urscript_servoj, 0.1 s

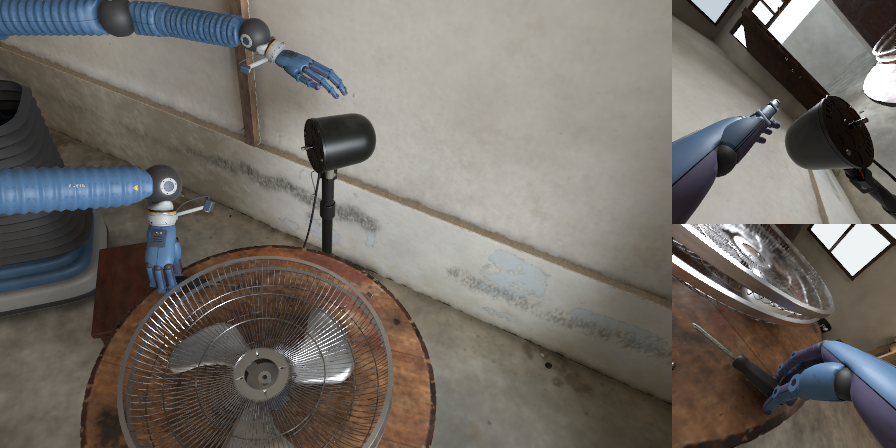R joints -16 110 16 101 75 -91 133, 639 -739 697, 3 0 -100, -34 -94 -1, 21, tips 14 26 144, 23 62 142, 6 62 143, -10 47 134. L joints 110 -13 -81 31 84 -30 0, 1068 -359 885, 35 -34 -87, -62 61 -49, 6, tips 62 -120 84, 26 -136 133, 1 -146 137, -19 -135 133. Torso joints 126. Camera 765 -1476 1616, 23 65 -73, 96 -29 5
servoj([-0.2815, 1.9283, 0.2793, 1.7569, 1.3021, -1.5915, 2.3202]) # right
rq_move(209) # right
set_thumb([0.014, 0.026, 0.144]) # right
set_index([0.023, 0.062, 0.142]) # right
set_middle([0.006, 0.062, 0.143]) # right
set_ring([-0.010, 0.047, 0.134]) # right
servoj([1.9268, -0.2269, -1.4118, 0.5461, 1.4723, -0.5301, -0.0084]) # left
rq_move(241) # left
set_thumb([0.062, -0.120, 0.084]) # left
set_index([0.026, -0.136, 0.133]) # left
set_middle([0.001, -0.146, 0.137]) # left
set_ring([-0.019, -0.135, 0.133]) # left
set_torso([0.126])

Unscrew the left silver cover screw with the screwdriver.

servoj([-0.2813, 1.9280, 0.2790, 1.7573, 1.3013, -1.5916, 2.3210]) # right
rq_move(242) # right
set_thumb([0.018, 0.054, 0.142]) # right
set_index([0.021, 0.044, 0.135]) # right
set_middle([0.006, 0.051, 0.138]) # right
set_thumb([0.062, -0.121, 0.084]) # left
set_index([0.026, -0.136, 0.132]) # left
